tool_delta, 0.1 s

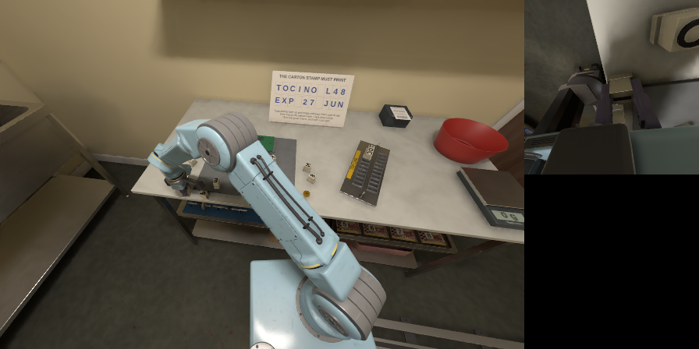R -307 624 414, 0 100 0, 8 0 100, 25. Base. Camera 1451, 0 78 63, 100 0 0

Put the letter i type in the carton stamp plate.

R500500492500500500475 B500500500
